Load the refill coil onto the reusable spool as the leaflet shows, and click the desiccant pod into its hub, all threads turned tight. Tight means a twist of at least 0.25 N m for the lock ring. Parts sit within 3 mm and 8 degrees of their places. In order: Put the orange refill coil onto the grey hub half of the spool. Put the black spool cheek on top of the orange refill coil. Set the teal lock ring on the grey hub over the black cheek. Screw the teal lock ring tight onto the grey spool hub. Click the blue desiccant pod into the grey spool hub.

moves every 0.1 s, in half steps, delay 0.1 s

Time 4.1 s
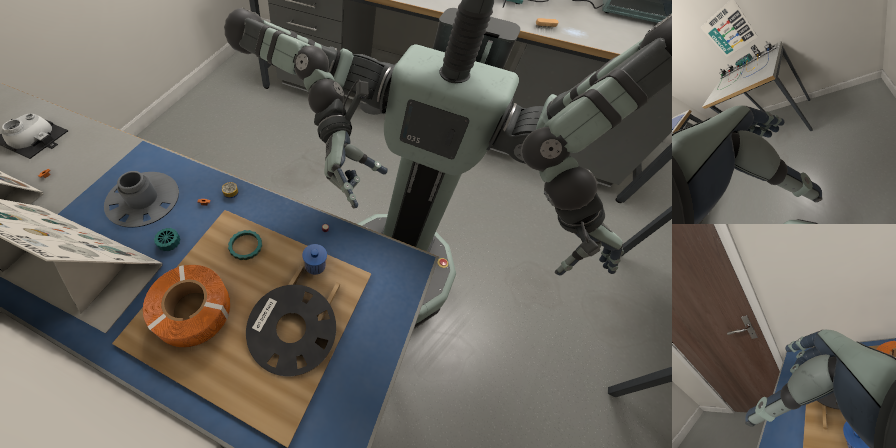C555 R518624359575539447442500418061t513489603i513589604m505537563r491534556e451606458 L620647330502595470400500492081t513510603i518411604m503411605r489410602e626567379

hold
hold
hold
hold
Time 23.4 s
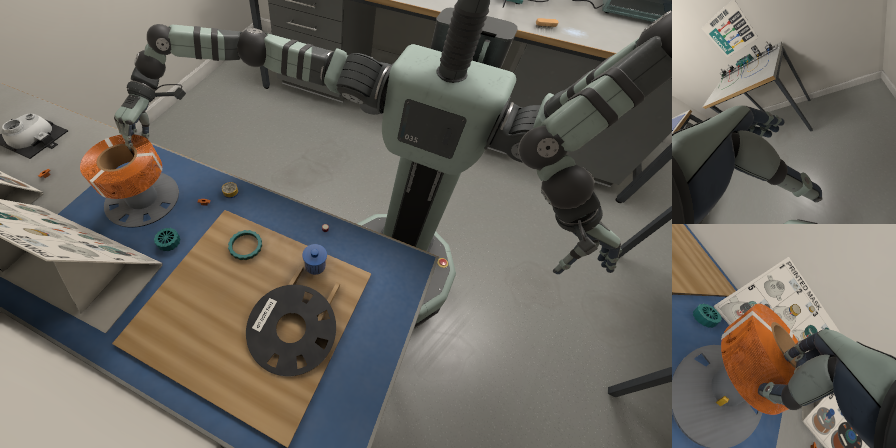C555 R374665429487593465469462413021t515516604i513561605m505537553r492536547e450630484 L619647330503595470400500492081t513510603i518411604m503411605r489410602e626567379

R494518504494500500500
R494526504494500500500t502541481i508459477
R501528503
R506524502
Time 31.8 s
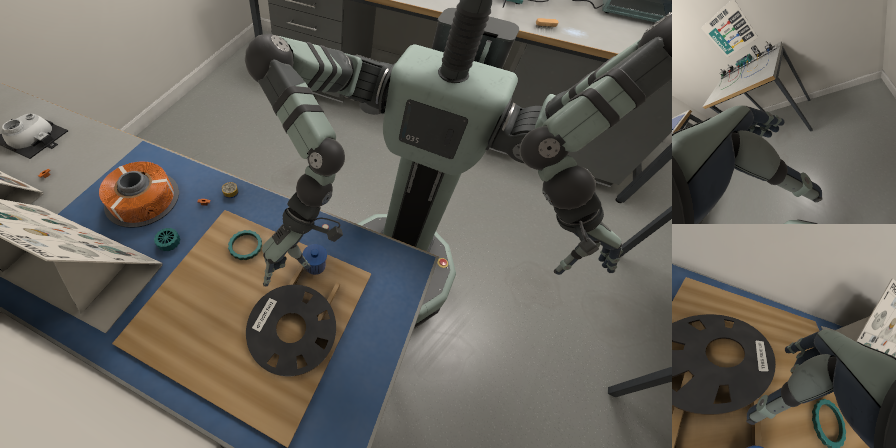C555 R480675338511596475411499454058t512491604i512586605m505536562r492534555e471598415 L620647330502595470400500492081t513510603i518411604m503411605r489410602e626567380

R579496436501516490500
R575496441501514492500e589504442
R548498465e562500466
R516496491e520500490
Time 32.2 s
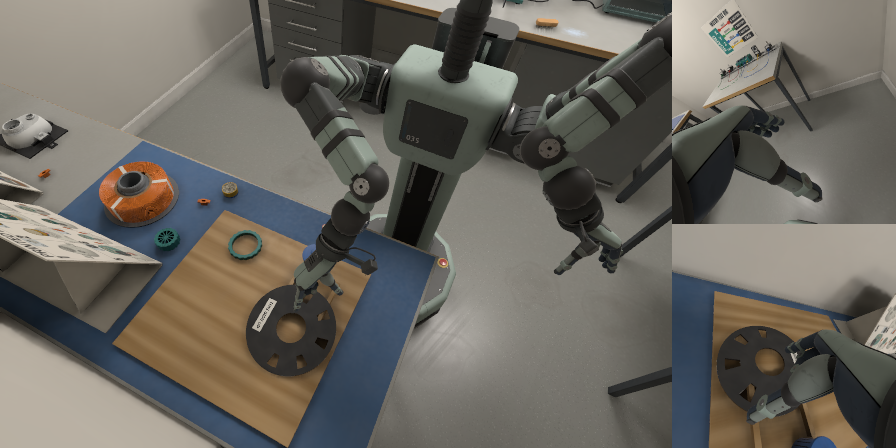C555 R497674324515596476407506464058t512491604i512586605m505536562r492534555e489600400 L620647330502595470400500492081t513510603i518411604m503411605r489410602e626567380

R497498503498500499500e501500498
hold
hold
hold
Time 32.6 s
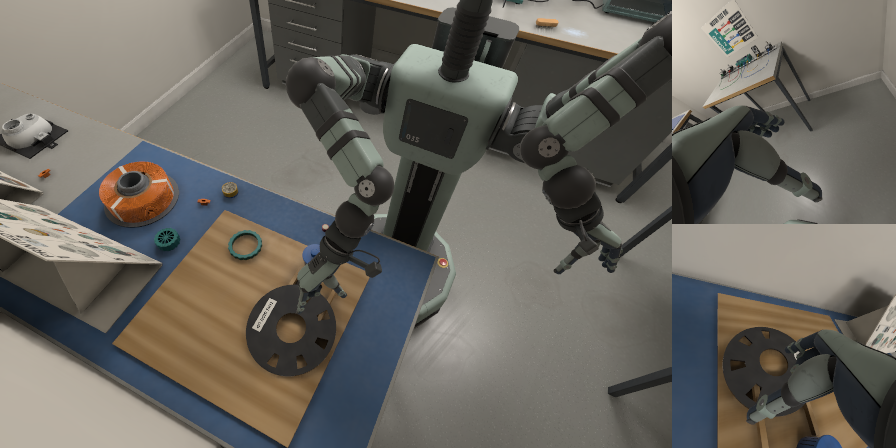C555 R497674324515596475407506465058t512491604i512586605m505536562r492534555e491599399 L619647330502595470400500492081t513510603i518411604m503411605r489410602e626567379

hold
R499498502
R495500503
hold
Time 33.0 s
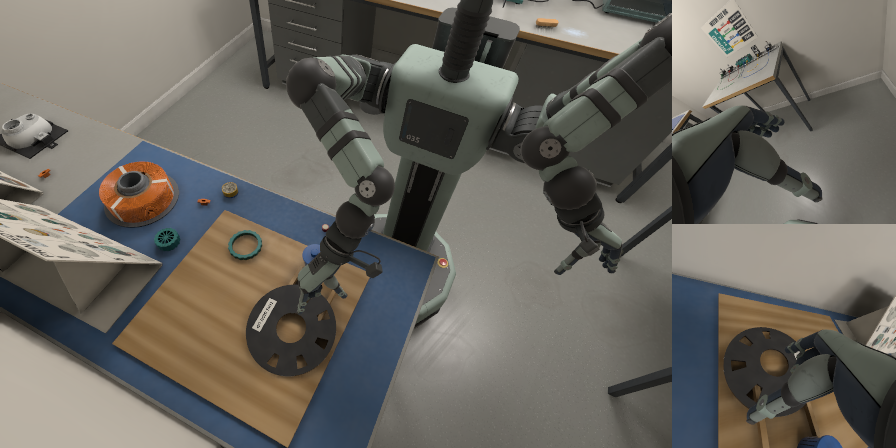C555 R497674323515596475407506465058t512491604i512586605m505536562r492534555e491599399 L620647330502595470400500492081t513510603i518411604m503411605r489410602e626567379

hold
hold
R499538504
R496576505501502498500
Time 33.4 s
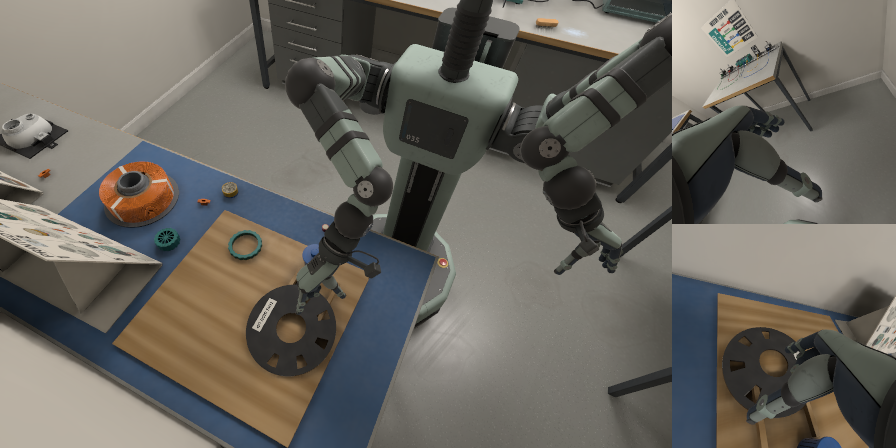C555 R496675323515596475407505465058t512491604i512586605m505536562r492534555e491599399 L620647330502595470400500492081t513510603i518411604m503411605r489410602e626567379

R494586504
R494574504
R496554505500500500500
R501534504
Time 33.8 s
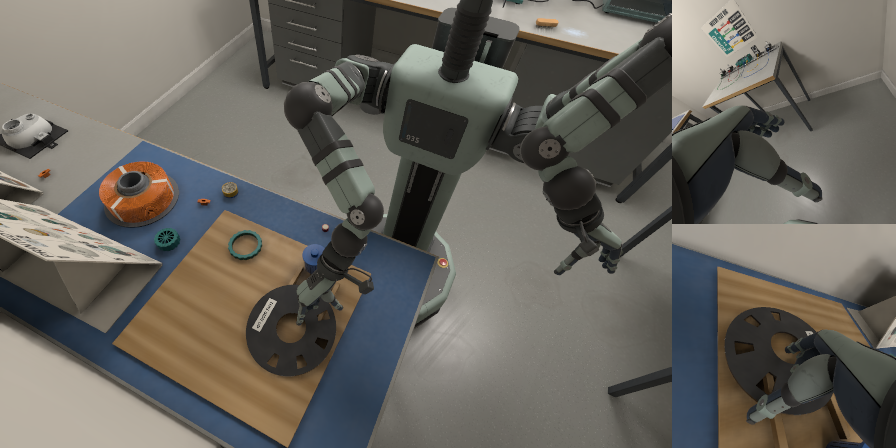C555 R495693324516596475406507466058t512491604i512586605m505536562r492534555e490608395 L620647330502595470400500492081t513510603i518411604m503411605r489410602e626567379

R501516503
hold
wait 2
R499496504t500503501i500496501
R500494506t500507501i500493501
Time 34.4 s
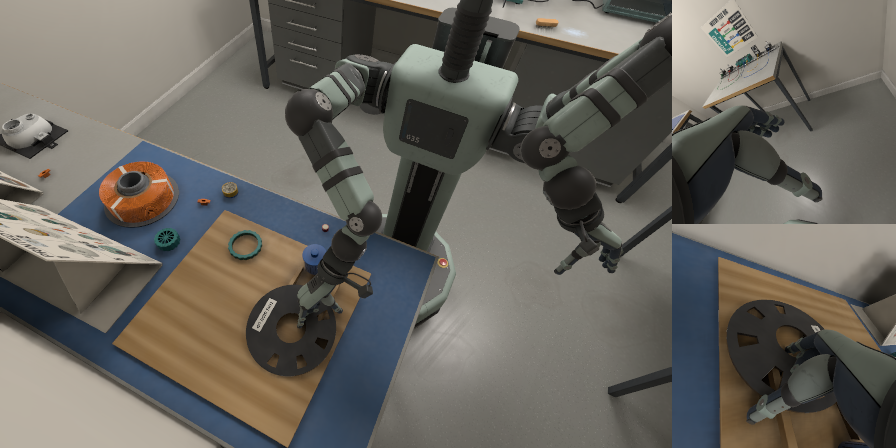C555 R496697324516596475406507466058t512491604i512586605m505536562r492534555e490611393 L620647330502595470400500492081t513510603i518411604m503411605r489410602e626567379

Rt500510500i500490500
Rt500511500i500492499
Rt500510499i500507498
Rt500501500i500506499
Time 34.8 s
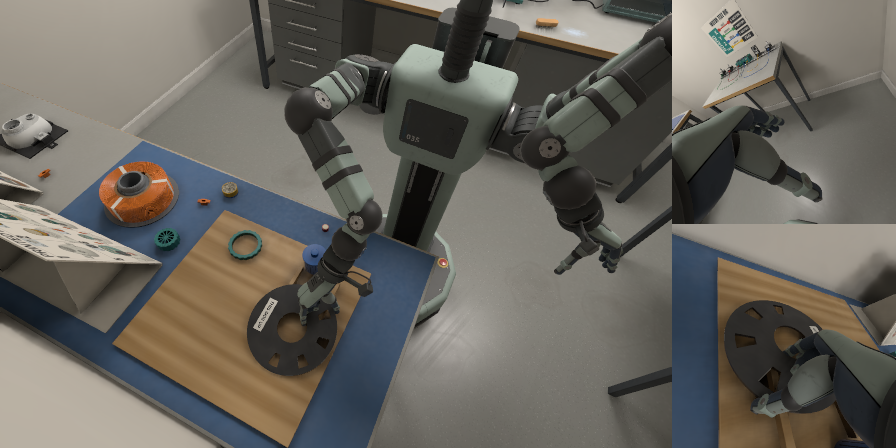C555 R496696324516596475406507466043t513501605i512575606m505536562r492534555e490611394 L620647330502595470400500492081t513510603i518411604m503411605r489410602e626567379

Rt500506501i500493501m500500499r500500499
Rt501517499i501477500m500500497r500500497
Rt501524498i502473499
R499496502i502478499m500500497
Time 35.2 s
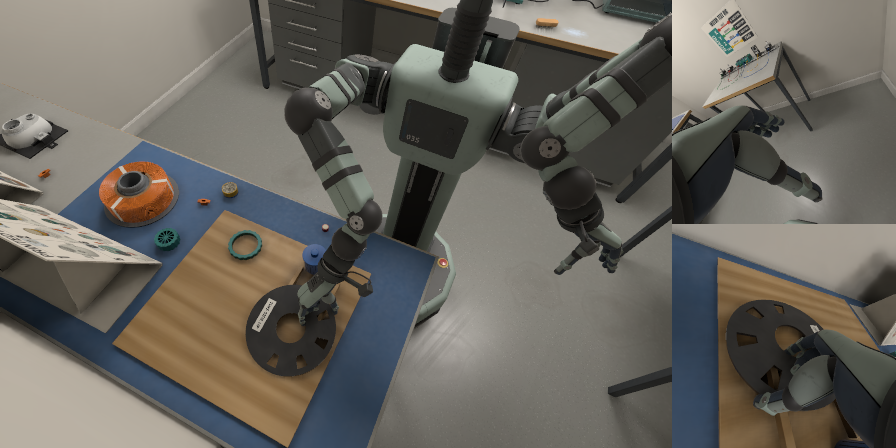C555 R496696324516596475406507466040t513504605i512576606m505536561r492534554e490611394 L620647330502595470400500492081t513510603i518411604m503411605r489410602e626567379

R499478502t501524497m500500497r500500498
R499454502498500499500i501479498r500500498
R499430504m500500497r500500498
R497414508i501478498r500500498
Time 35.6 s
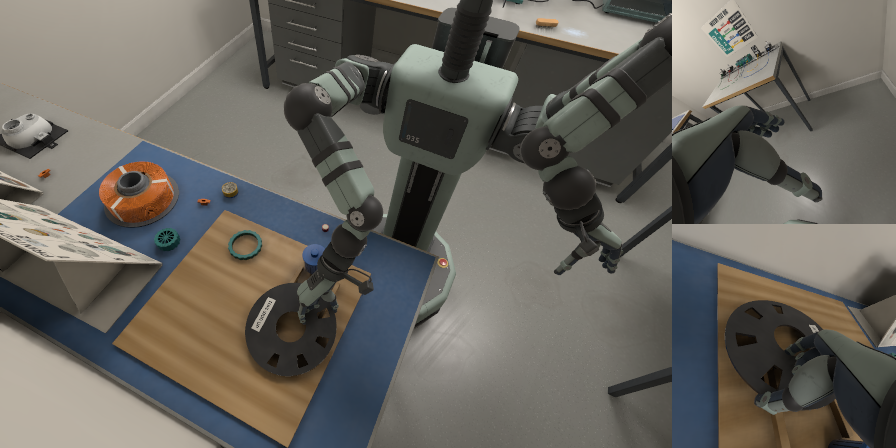C555 R496691324516595475406507465037t512506605i513576606m505536557r492534551e490608395 L620647330502595470400500492081t513510603i518411604m503411605r489410602e626567379

R488412517500508500500e494458525
R475424530500516500500i502477499m500500498r500500498e497456528
R455454550499528502500e504450531
R438482570499538504500e508452532
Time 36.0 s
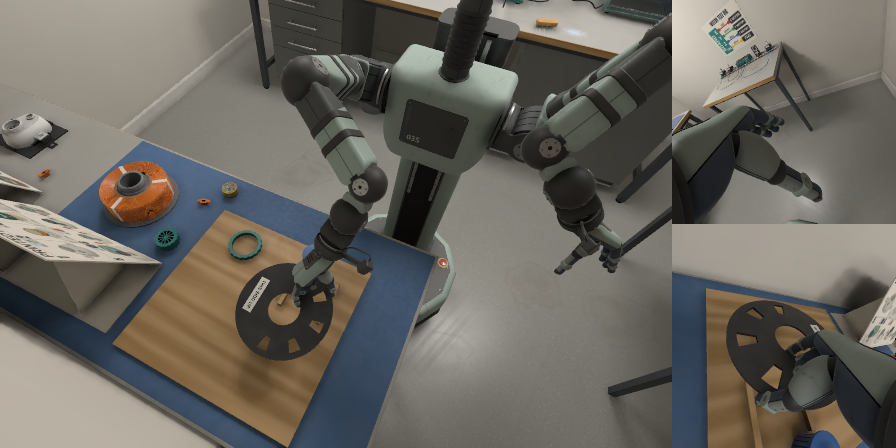C555 R493674327515595474405507471037t513507605i512576605m505536555r492534549e489598401 L620647330502595470400500492081t513510603i518411604m503411605r489410602e626567380

R431496578499544504500m500501499r500501499e503462528
R429500577497544501500e500470525
R431500578497544501500e501472523
R431500578499544502500e499480523
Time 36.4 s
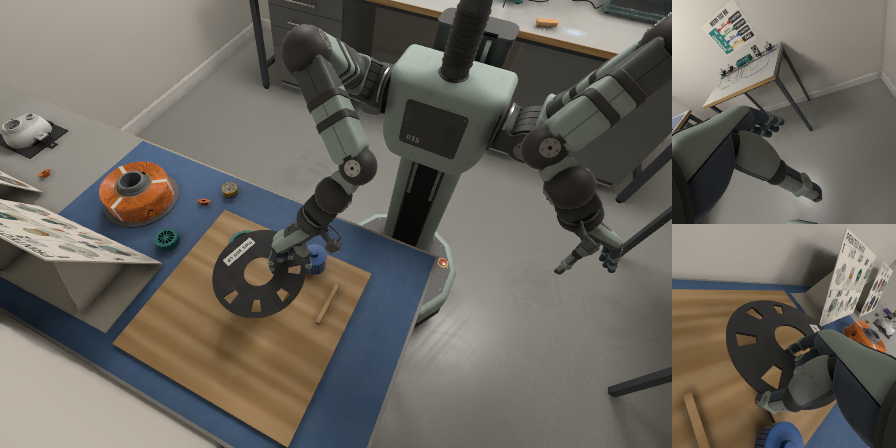C555 R479672343505595470400506502037t513507605i513576605m505537553r492535548e489588408 L620647330502595470400500492081t513510603i518411604m503411605r489410602e626567380

R432498576501544504500m500501499r500501499e497484520
R432500576501544504500e494488517
R434498577499544502500e488490517
R434500577499544502500e490492516
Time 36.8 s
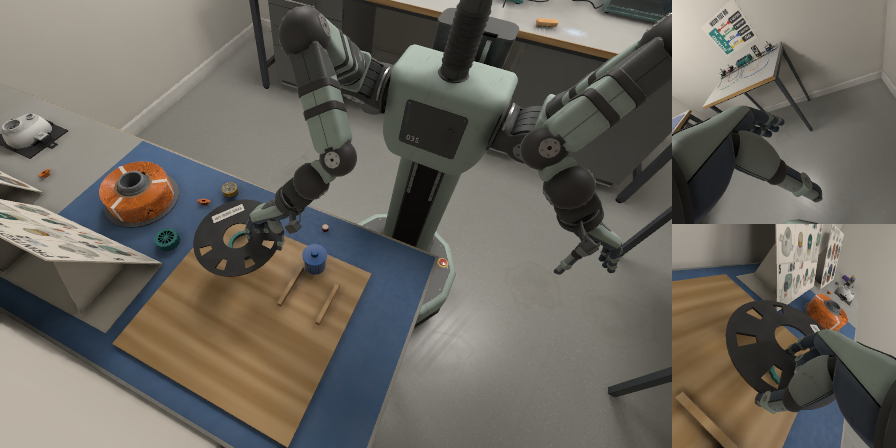C555 R463672360493595469406504535038t513507605i513576605m505538553r492536547e488584413 L620647330502595470400500492081t513510603i518411604m503411605r489410602e626567380

R432500576499544504500e489496515
R432498576501542504500
R434498575501542503500e481504513
R433500574501544503500e486502510
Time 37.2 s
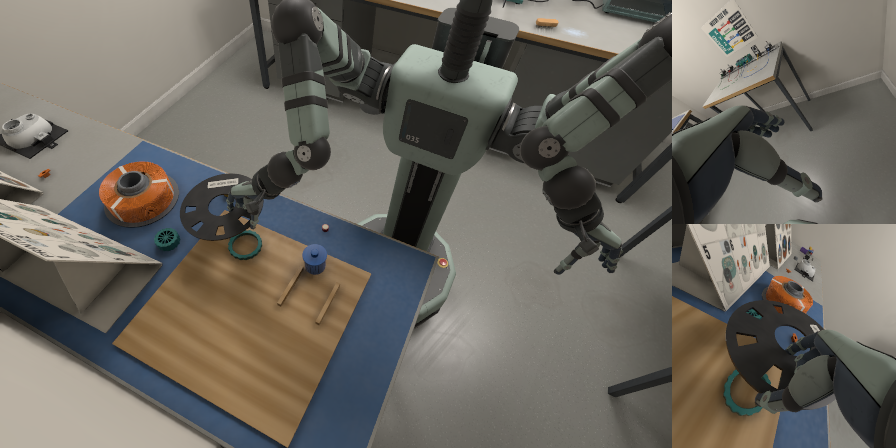C555 R448672377481595473423503563038t513507605i513576605m505538552r492536547e484582418 L620647330502595470400500492081t513510603i518411604m503411605r489410602e626567380

R433500574501544503500
R433498574501544504500
R434500575501544504500e482512502
R434500575501542503500e484514499
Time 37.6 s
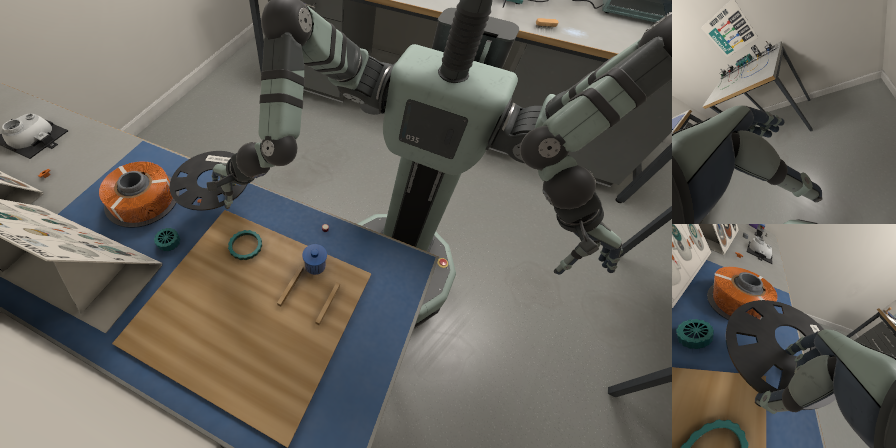C555 R432672393472594481448502586038t513507605i513576605m505538552r492536547e479584422 L620647330502595470400500492081t513510603i518411604m503411605r489410602e626567380

R433498572501542503500
R439500568501540503500
R462500542501526503500
R489498515t502522498
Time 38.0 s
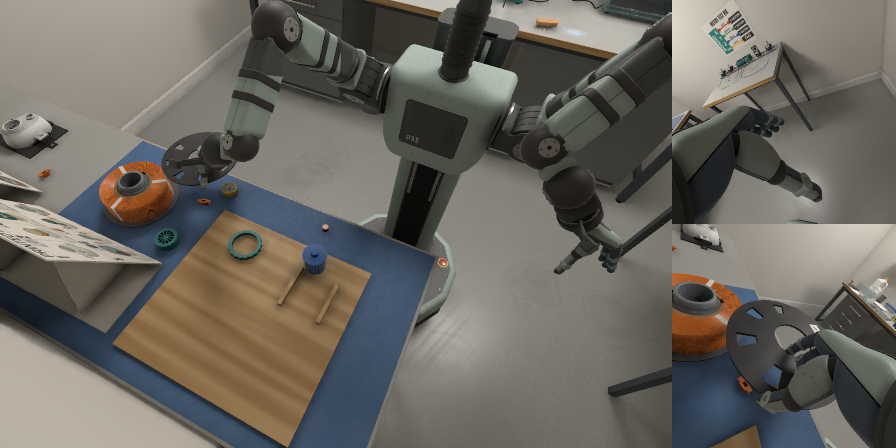C555 R418673409466594492478501598038t513507605i513576605m505538552r492536547e474587423 L619647330502595470400500492081t513510603i518411604m503411605r489410602e626567380

hold
hold
hold
hold
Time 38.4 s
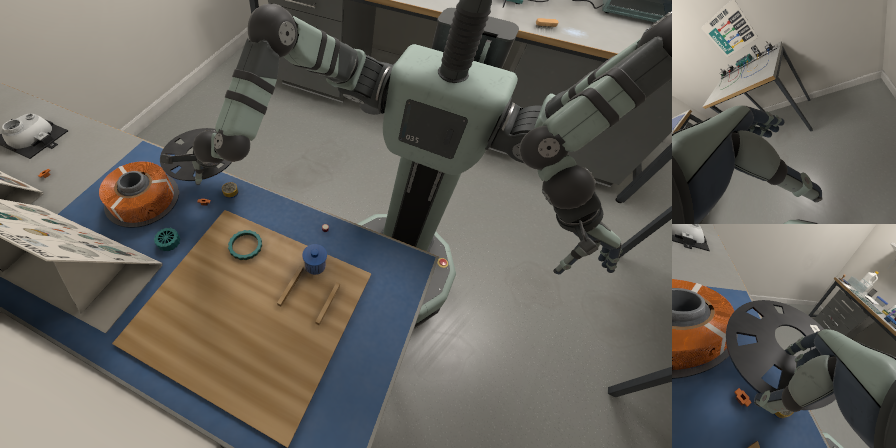C555 R416673411466594493482500598038t513506605i513576605m505538552r492536547e473588423 L619647330502595470400500492081t513510603i518411604m503411605r489410602e626567380

B500497502
B499489507
B497477514
B496465522
